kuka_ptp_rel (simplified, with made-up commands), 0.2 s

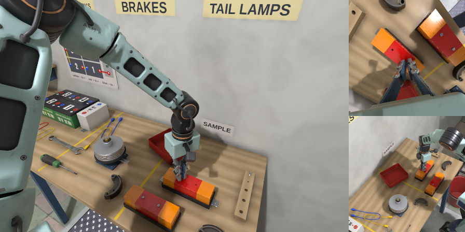R joints -46 41 -45 113 44 44 -97, 467 87 78, 0 1 -100, -95 30 1, 7. Torso joints 387. Camera 135 -193 608, 61 57 -55, 68 -73 -1

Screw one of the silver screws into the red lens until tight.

PTP_REL {A1 -4.03, A2 2.94, A3 -5.50, A4 0.31, A5 5.38, A6 2.51, A7 21.72}
GRIP(0.0)
